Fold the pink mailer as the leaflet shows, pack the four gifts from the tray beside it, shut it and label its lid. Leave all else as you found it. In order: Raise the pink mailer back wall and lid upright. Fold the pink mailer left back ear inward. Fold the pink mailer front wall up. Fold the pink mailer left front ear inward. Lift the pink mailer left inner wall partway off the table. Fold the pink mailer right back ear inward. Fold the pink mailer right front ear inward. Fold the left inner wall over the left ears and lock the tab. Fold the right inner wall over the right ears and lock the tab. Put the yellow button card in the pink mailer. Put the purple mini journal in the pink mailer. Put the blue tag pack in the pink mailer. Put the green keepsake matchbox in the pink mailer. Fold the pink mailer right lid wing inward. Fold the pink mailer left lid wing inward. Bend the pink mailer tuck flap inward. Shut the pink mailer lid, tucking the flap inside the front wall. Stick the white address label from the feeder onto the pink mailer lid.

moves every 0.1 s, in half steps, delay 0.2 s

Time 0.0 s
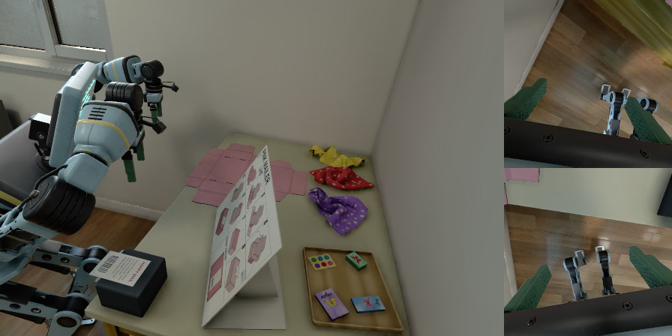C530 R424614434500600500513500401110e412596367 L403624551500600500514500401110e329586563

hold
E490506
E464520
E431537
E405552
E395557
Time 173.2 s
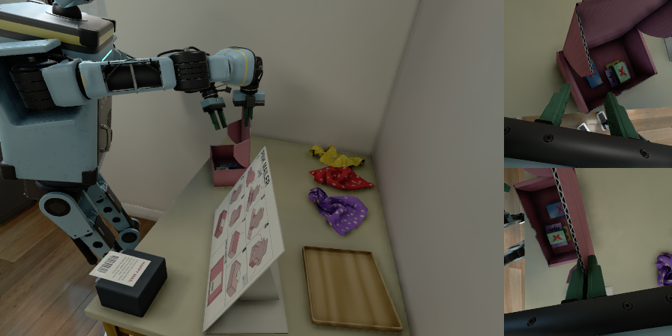C530 R503606510502600500598498520002e464543444 L476624542534585461443486419058e391590603

L513538514511578489513
L511540507511564491500
L509540498508548494500
L506542487505528497500
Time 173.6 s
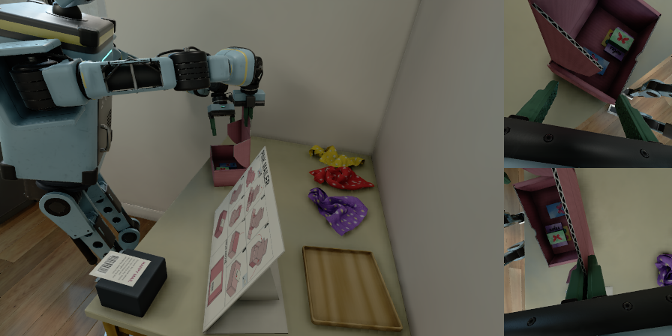C530 R503606510502600500598498520002e464543444 L479633545515588454407497464084e399589598

R500502500501500496500 L505542481
R498502499503500480500 L502536486
R494502498508500463500 L499528496
R492504498510500455500 L498522499
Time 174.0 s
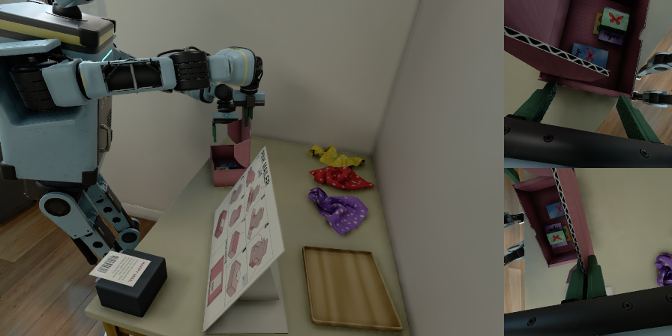C530 R503606511506600501598494520002e464542441 L480642542509589455402500480084e402592593

R494504498509500451500e502462463
R497506497510500449500
R497506497510500449500
R499508498510500449500
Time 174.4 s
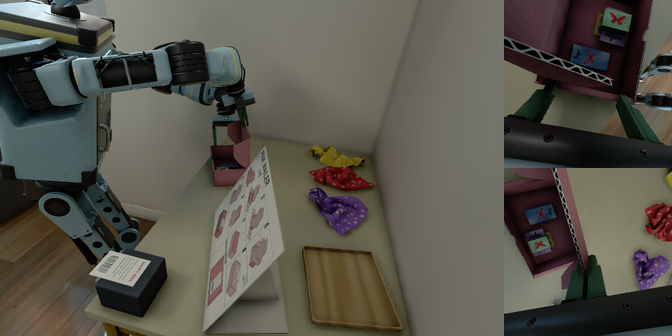C530 R501606510539592508590461518002e465534433 L480642542510588454402501480083e401592593

R501508498509500451500
R502510499509500451500e496506522
R502510499510502449500e496516530
R503510497510502449500e496528536
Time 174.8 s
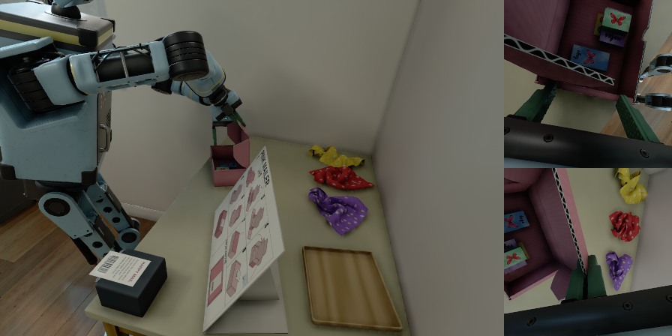C530 R499607510570570515569429514002e465533435 L481642542510588454402501480083e401592593

R505510497509502451500
R506510500509502451500e500560531
R504510499509502453500e502580521
R504508499505502466500e501562511
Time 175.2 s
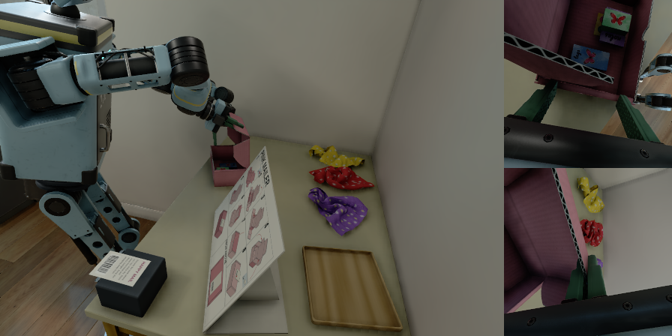C530 R498608510591538519537407507002e464542442 L481642542510588454402501480084e401592592

hold
hold
R504500501499502504518
R501498502498502508538
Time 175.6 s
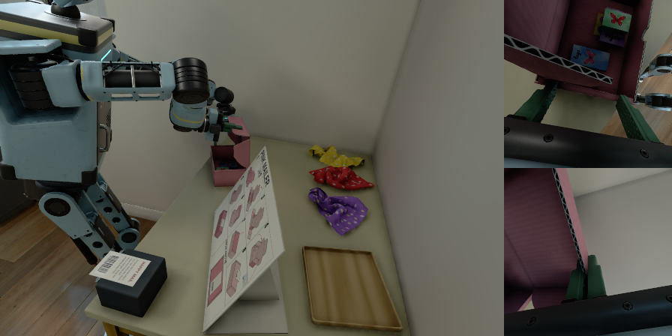C530 R498609510596519521518402504002e464549443 L481642542510588454402501480084e401592593

R497496503497502510500
R488490507497502512536
R460470510495502528500
R438448514490500543511
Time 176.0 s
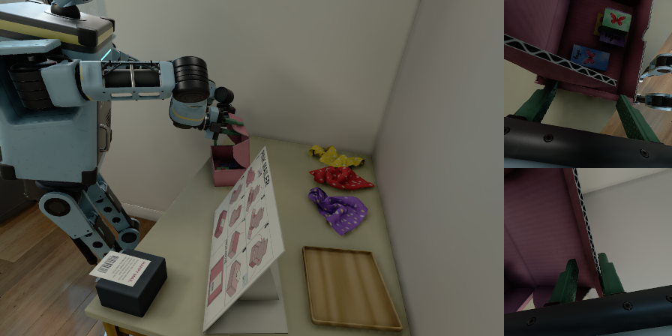C530 R497609510595525520524403505043e465548442 L481642542510588454402501480084e401592593

R464434519488500553500
R508434525486502558500e498436470
R542436528487500561500
R558446530489500561500
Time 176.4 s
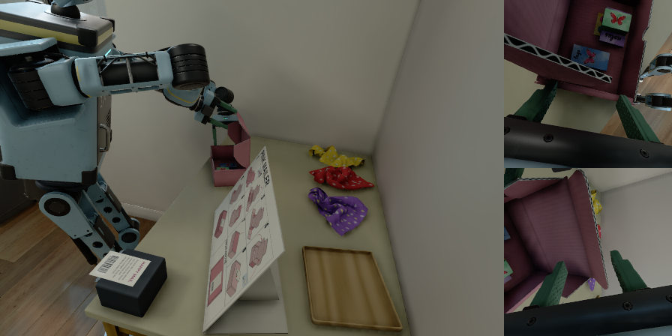C530 R489597513582555516554417511062e464535437 L481642542510588454402501480084e401592593

R560484525492500554500
R549526518492498545500
R523550508494498529500
R496548501497500518500
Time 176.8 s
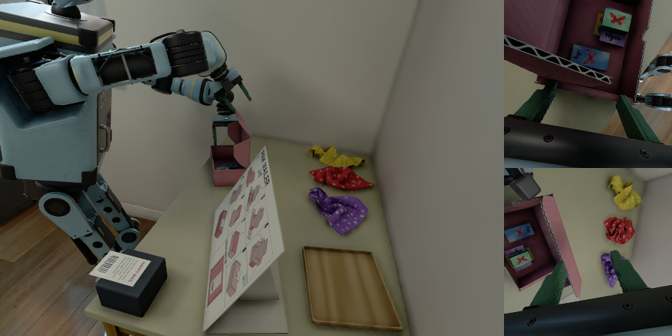C530 R500590519552585510583447516062e464535438 L481642542510588454402501480084e401592593

R479548494497500512500
R473552493496500514500e502520499
R473556493496500515500e502522501
R475556493496500515500e502526501
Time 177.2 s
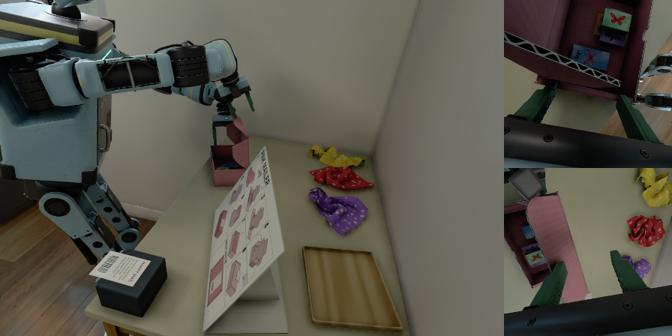C530 R498600519539592508590460518061e465541439 L481642542510588454402501480084e401592593

R471556494496500515500
R467550493496500514495
R463546492496500515500
R463544492496500515491
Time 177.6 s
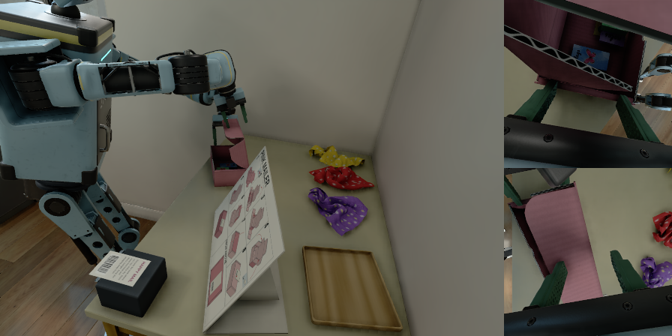C530 R491611517527596506594472519061e465546439 L481642542510588454402501480084e401592593

R469546493
R473548493502500494496
R479550494502500484500
R483550495504500478500e500510500
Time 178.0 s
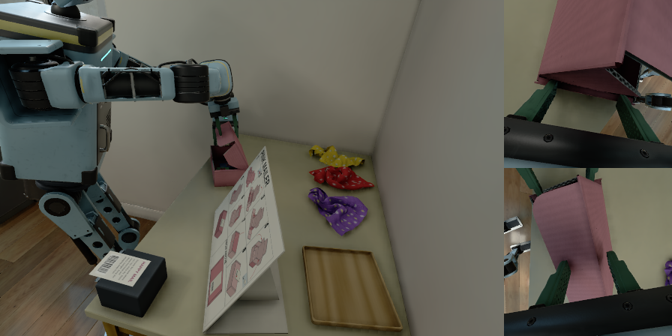C530 R483620516520598504596480519048e466551438 L481642542510588454402501480084e401592593

R486550496504500478500e499512504
R494546498503500482500e498516506
R500532500503500488500
R504514499
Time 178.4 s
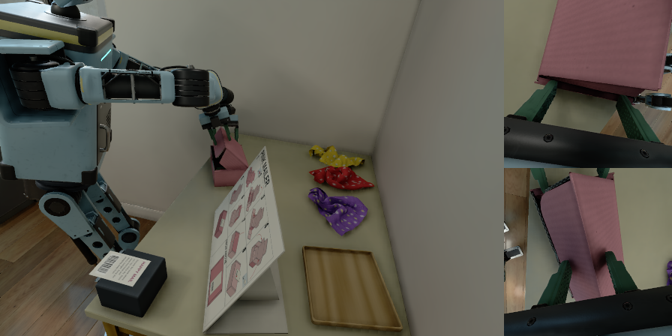C530 R479629515533594507592466519048e465554439 L481642542510588454402501480084e401592593

R504506499501500498497
hold
hold
hold
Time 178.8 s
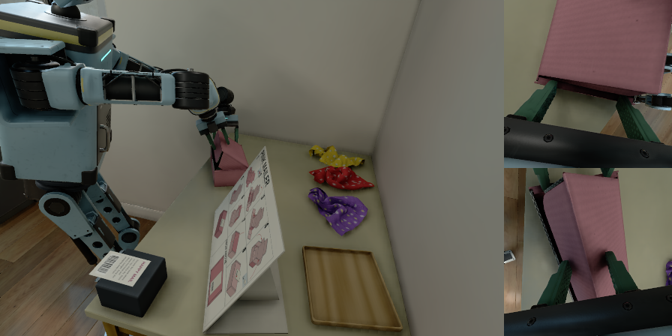C530 R479632515536593508591463519047e465554439 L481642542510588454402501480084e401592593

hold
R504518499498500506504
R501530498497500512510
R499532498496500514500 L498520501
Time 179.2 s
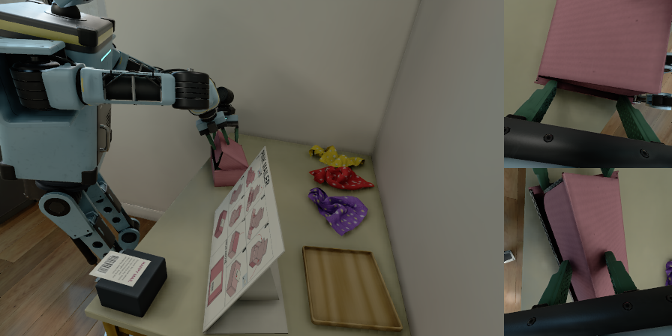C530 R478633515535593508592464519051e465555439 L481642542510588454402502481084e401592593

R496526499496500514510
R490518497496500514500
R485508496498500516510
R481504495498500516500
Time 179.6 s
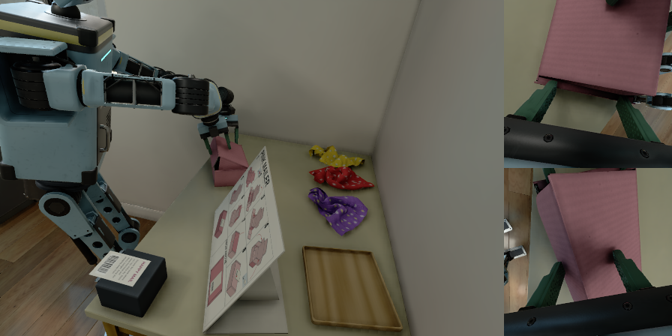C530 R477638514525597505595474520069e465559439 L481642542510588454402501481084e401592593

R483504495496500514500
R482514497
R484526498499500504500
R484532498
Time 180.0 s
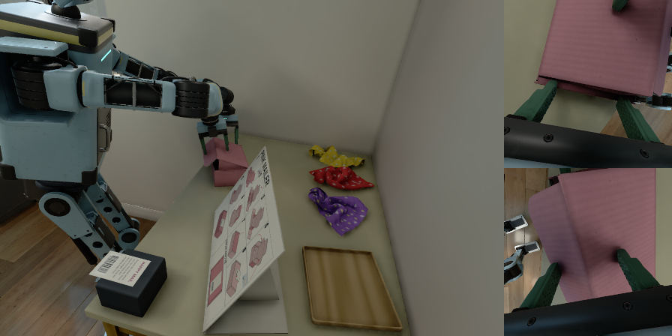C530 R473639513516599503597483520079e465560438 L481642542510588454402501481084e401592593

R484530498
R490526499e496508505
R496522499
R498516499
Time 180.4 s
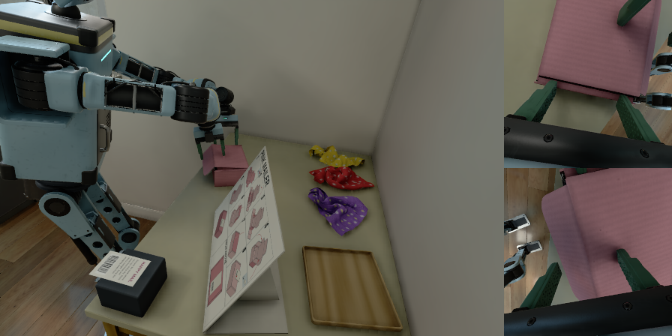C530 R469644513516599503597484520079e464563439 L481642542510588454402501481084e401592593

hold
hold
R502494501501502498500
R505476504500502492497
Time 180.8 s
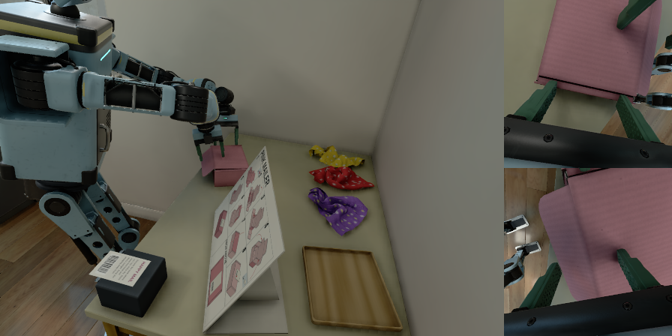C530 R469645513517598504596482520079e464563439 L481642542510588454402501481084e401592592

R509458505501502490500
R511452505503502490500
R512452503502500492500
R514452502502500494494
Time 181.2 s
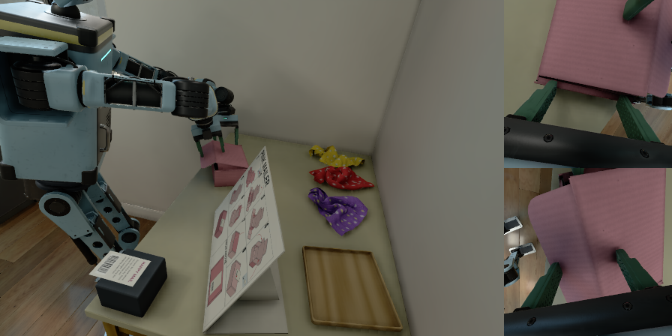C530 R470638513524597504595475518076e465559439 L481642542510588454402501481084e401592593

R512454501e503466497
R514452504501500498494
R515454504
R518458503501500498500
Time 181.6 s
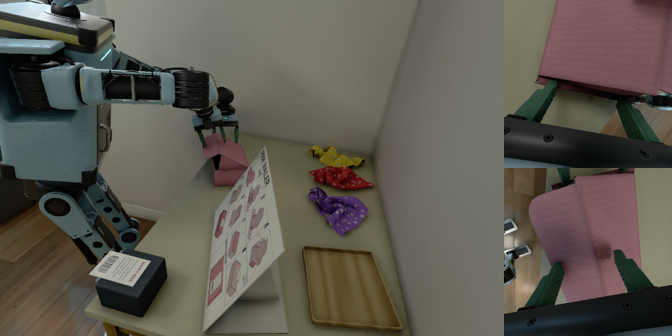C530 R473627514527596505594472518064e466552438 L481642542510588454402501481084e401592593

R514474502
hold
hold
hold
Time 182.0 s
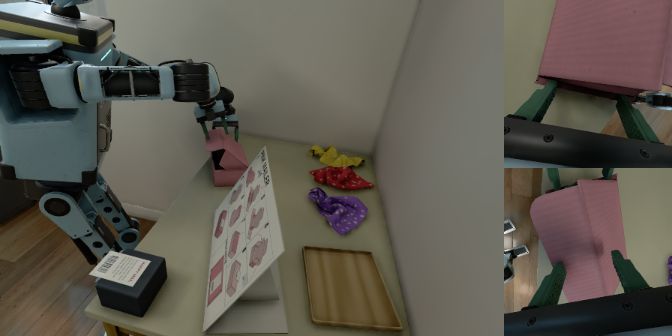C530 R475620514528596506594471518064e466548437 L481642542510588454402501481084e401592593

hold
hold
R503504503
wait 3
R498518499499500502497
R496532499
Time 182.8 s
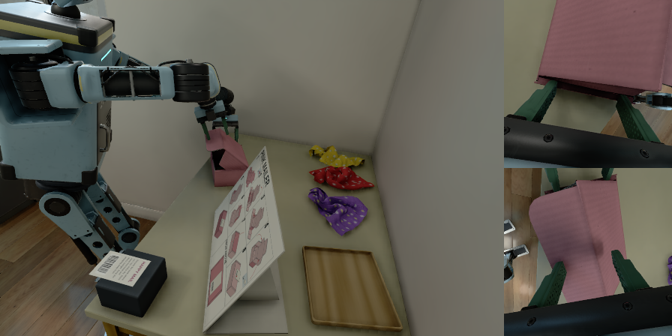C530 R475621514528596506594471518064e466549437 L481642542510588454402501481084e401592593

R500538500
R506534502
R517528505501500496500
R526524505500500492485
